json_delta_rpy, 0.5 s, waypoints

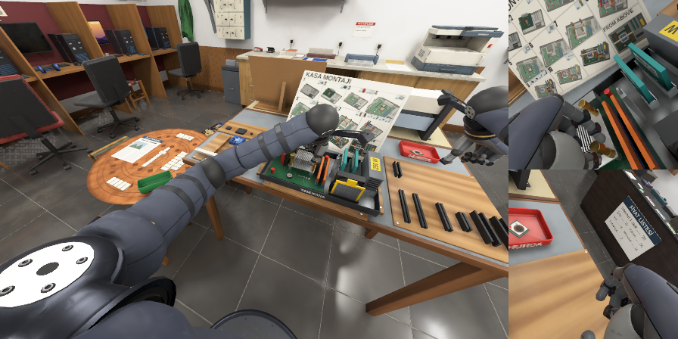R 747 -343 921, 0 1 -100, 56 -83 0, 25, tips 17 19 106, 16 75 108, 6 44 74, -10 40 66, -21 39 60. L 618 43 890, 2 0 -100, -100 -2 -2, 0, tips 8 -37 124, 24 -56 125, 7 -44 70, -10 -41 62, -22 -41 56. Base. Camera 124 36 1262, 66 32 -68, 44 -90 0

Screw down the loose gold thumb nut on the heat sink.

{"right": {"position": {"x": 0.5, "y": 0.2, "z": -0.3}, "rotation": {"roll": 0.0, "pitch": 0.0, "yaw": 0.1}, "thumb": {"thumb_x": 0.1, "thumb_y": -0.1, "thumb_z": 0.0}, "index": {"index_x": -0.1, "index_y": 0.5, "index_z": 0.0}, "middle": {"middle_x": 0.0, "middle_y": 0.1, "middle_z": -0.4}, "ring": {"ring_x": -0.1, "ring_y": 0.4, "ring_z": -0.6}, "little": {"little_x": 0.3, "little_y": 0.0, "little_z": 0.1}}, "left": {"position": {"x": 0.8, "y": 0.5, "z": -0.8}, "grip": 0.03, "thumb": {"thumb_x": -2.6, "thumb_y": 4.3, "thumb_z": 0.2}, "index": {"index_x": 1.4, "index_y": -4.9, "index_z": 0.1}, "middle": {"middle_x": 0.0, "middle_y": 0.0, "middle_z": -0.3}, "ring": {"ring_x": -0.1, "ring_y": 0.0, "ring_z": -0.6}, "little": {"little_x": 0.6, "little_y": -0.1, "little_z": -0.9}}}
